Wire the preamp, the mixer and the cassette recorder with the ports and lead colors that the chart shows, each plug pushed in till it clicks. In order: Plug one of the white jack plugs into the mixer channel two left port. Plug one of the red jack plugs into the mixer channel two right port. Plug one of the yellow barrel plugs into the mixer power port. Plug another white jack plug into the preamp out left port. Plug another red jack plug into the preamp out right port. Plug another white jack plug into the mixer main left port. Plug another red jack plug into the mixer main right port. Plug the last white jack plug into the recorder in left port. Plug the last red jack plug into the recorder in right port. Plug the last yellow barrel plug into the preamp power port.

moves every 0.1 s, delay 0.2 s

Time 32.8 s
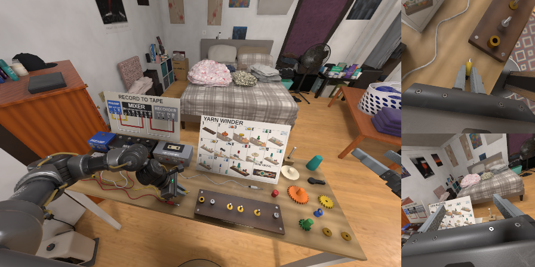C541 R617573313488507599598518510110e644595189 L479656325550587507514501401013e385596309

L465460516502489502500
L463461517502488502500
L460465518502487502500
L457469520502486502500
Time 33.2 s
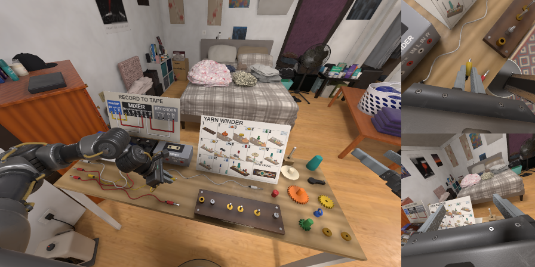C541 R617573313488507599598518510110e644596190 L465640332545587517528504404013e375582308

L454475520503485502500
L451479521503484503500
L448484522503484503500
L447490522503484503500e481485477
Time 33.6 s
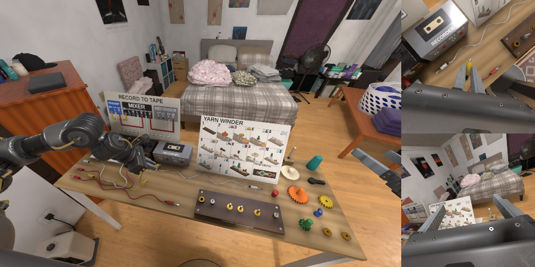C541 R617573313488507599598518510110e644596190 L443626342537588530550509414013e362569298

L446495522503483503500
L446498521503483503500
L445501521503483503500
L446503521503484503500
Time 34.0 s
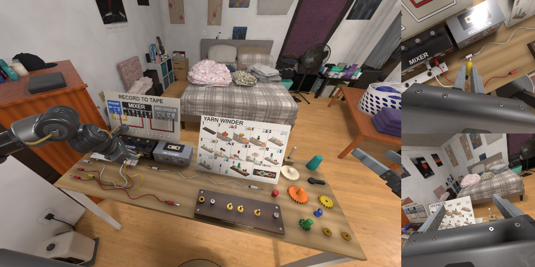C541 R617573313488507599598518510110e644595190 L424623350526588540567513427013e355565290

L446506520503484503500
L446509520504484503500
L447513519504484503500
L448518518503485503500
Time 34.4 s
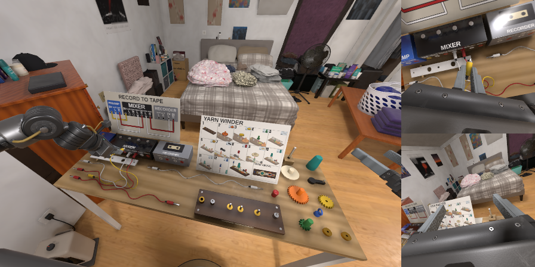C541 R617573313488507599598518510110e644595190 L401625359513587548581518445013e351563282

L451525518503486502500
L454531517503487502500
L459536516502488502500
L465539516502489502500
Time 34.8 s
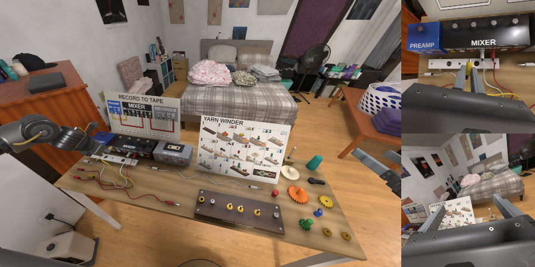C541 R617573313488507599598518510110e644595190 L379633368499585552590523464013e349564278

L476539515502491502500e509516514
L486537514502494502500
L495527511502497501500
L501519507
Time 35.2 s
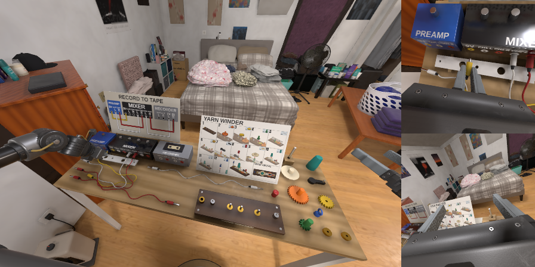C541 R617573313488507599598518510110e644595189 L365651375489584553594526479013e352571282

L503510503
L502504501500500500500
hold
hold
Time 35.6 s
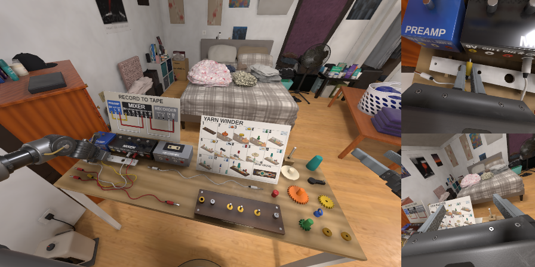C541 R617573313488507599598518510110e644595190 L365656377488583554594527480013e354574284

hold
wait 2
L501501501
L501501503
L501500504
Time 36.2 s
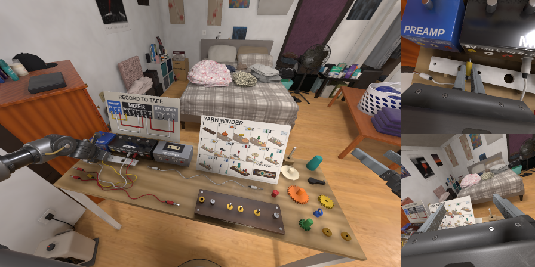C541 R617573313488507599598518510110e644595190 L365656378488583554594527480013e354574284

L500500504
L501500504
L502500505
L501500505
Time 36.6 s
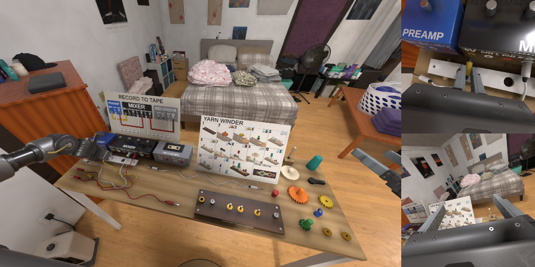C541 R617573313488507599598518510110e644595190 L366656380488583554594527480013e355575286

L501500505
L501499504
L501500504
L501500505
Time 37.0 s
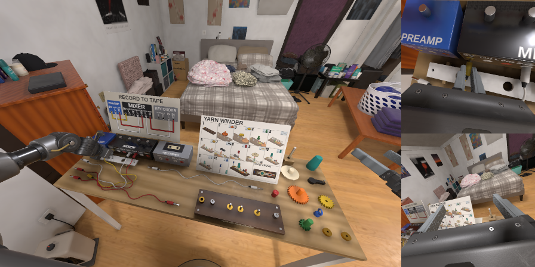C541 R617573313488507599598518510110e644595190 L366656382488584554594527480013e356576288

L502500506
L502500507
L502500508
L502500510
